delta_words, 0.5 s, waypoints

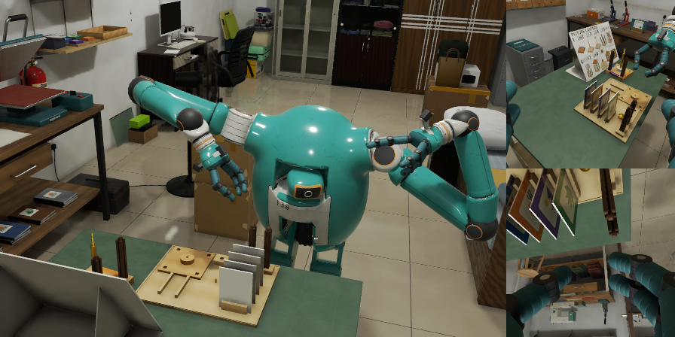R -25 610 1221, 57 76 -31, 48 1 88, 33, tips 0 -26 145, 12 24 147, -12 24 147. L 359 460 1158, -90 29 -33, -35 -3 94, 126, tips 0 75 145, 12 -74 147, -12 -74 147. Base. Camera 873, 2 40 92, 100 -4 0

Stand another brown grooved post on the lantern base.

R right 45 down 62 away 10 tipnear 2 ccw 13 tipright 6 close 2t500502500i500499500m500500500 L right 0 tipaway 0 B500500500
